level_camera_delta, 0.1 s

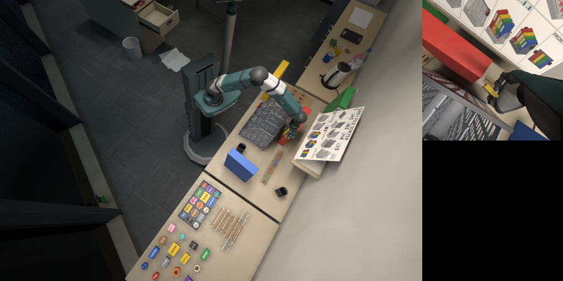R 539 1207 555, -38 84 39, 62 54 -57, 4, tips 19 54 118, 23 72 99, 4 74 105. Base. Camera 2286, 3 93 36, 100 -3 0

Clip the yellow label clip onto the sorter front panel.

R508458524501504500496t501507496i500499500m500500500 B500500500
